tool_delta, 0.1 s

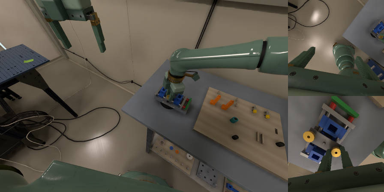R 132 421 333, -1 100 0, 21 0 -98, 24. L -186 156 323, 0 100 0, 98 0 -19, 110. Base. Camera 514, 0 78 62, 100 0 0

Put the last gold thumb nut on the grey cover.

R499499500500500502477 L500500500
